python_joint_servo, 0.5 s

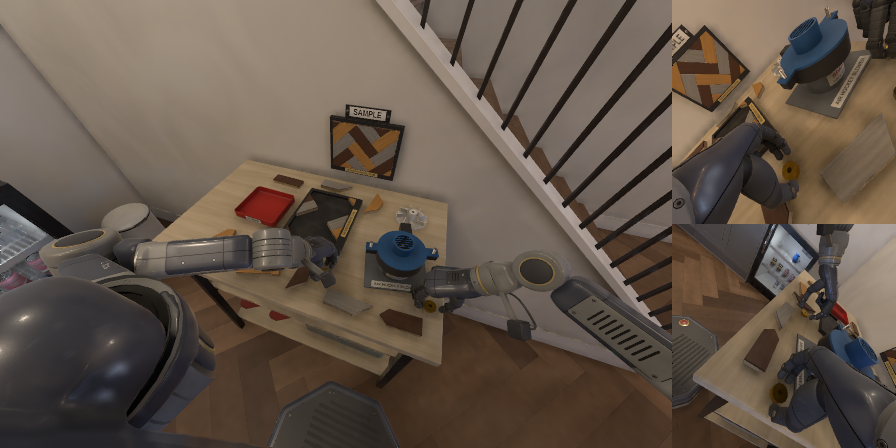R joints 56 73 -95 103 99 -63 -50, 399 -112 22, 0 0 -100, 0 100 0, 37, tips 15 21 125, 23 73 125, 6 73 125, -10 40 66, -21 39 59. L joints 70 74 -106 129 38 -64 54, 396 170 28, 0 0 -100, -97 26 0, 37, tips 14 -21 124, 24 -73 125, 6 -73 125, -10 -40 66, -22 -39 59. Torso joints 495. Base. Head 20 47. Camera 108 28 556, 64 23 -73, 34 -94 0
right.servo_j([0.982, 1.273, -1.658, 1.796, 1.735, -1.093, -0.868])
right.gripper.move(0.037)
right.move_thumb(0.015, 0.021, 0.125)
right.move_index(0.023, 0.073, 0.125)
right.move_middle(0.006, 0.073, 0.125)
right.move_ring(-0.010, 0.040, 0.066)
right.move_little(-0.021, 0.039, 0.059)
left.servo_j([1.214, 1.283, -1.846, 2.250, 0.665, -1.122, 0.942])
left.gripper.move(0.037)
left.move_thumb(0.014, -0.021, 0.124)
left.move_index(0.024, -0.073, 0.125)
left.move_middle(0.006, -0.073, 0.125)
left.move_ring(-0.010, -0.040, 0.066)
left.move_little(-0.022, -0.039, 0.059)
torso.move(0.495)
base.move(0.000, 0.000, 0.000)
head.move(0.352, 0.821)

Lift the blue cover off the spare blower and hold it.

right.servo_j([1.002, 1.371, -1.521, 1.904, 1.778, -1.121, -0.839])
left.servo_j([1.269, 1.554, -1.641, 2.159, 1.408, -0.886, 0.179])
left.move_thumb(0.015, -0.022, 0.124)
left.move_index(0.024, -0.072, 0.125)
left.move_little(-0.022, -0.039, 0.060)
head.move(0.350, 0.821)
